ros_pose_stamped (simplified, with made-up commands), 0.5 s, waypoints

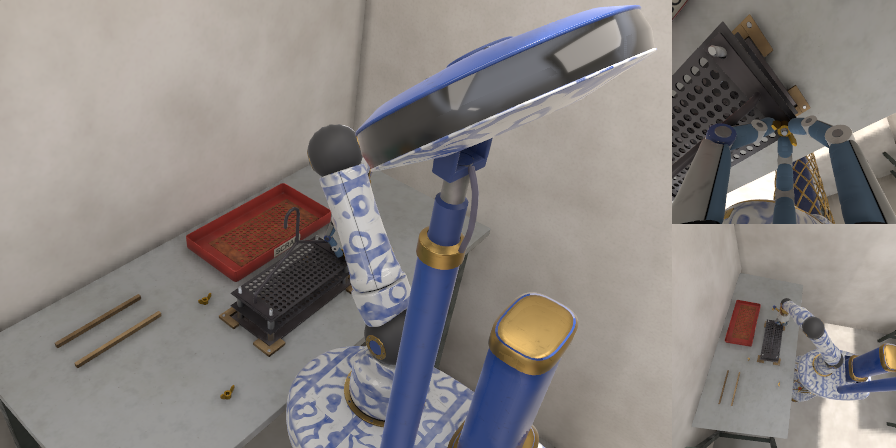R 384 -279 103, 0 0 -100, -91 -41 0, 15, tips 0 -19 145, 14 7 145, -10 7 145. Base. Camera -316 699 1130, 48 -63 -61, -76 -64 7
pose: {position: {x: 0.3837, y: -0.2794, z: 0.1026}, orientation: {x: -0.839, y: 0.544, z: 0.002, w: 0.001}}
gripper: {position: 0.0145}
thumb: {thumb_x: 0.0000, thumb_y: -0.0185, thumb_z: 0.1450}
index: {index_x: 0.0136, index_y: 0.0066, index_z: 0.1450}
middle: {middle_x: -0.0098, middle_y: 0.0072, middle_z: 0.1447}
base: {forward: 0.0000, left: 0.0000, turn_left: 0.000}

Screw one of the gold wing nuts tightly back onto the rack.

pose: {position: {x: 0.3826, y: -0.3031, z: 0.1823}, orientation: {x: -0.891, y: 0.454, z: 0.000, w: 0.000}}
gripper: {position: 0.0373}
thumb: {thumb_x: 0.0000, thumb_y: -0.0271, thumb_z: 0.1468}
index: {index_x: 0.0222, index_y: 0.0127, index_z: 0.1471}
middle: {middle_x: -0.0225, middle_y: 0.0132, middle_z: 0.1468}
base: {forward: 0.0000, left: -0.0001, turn_left: -0.001}
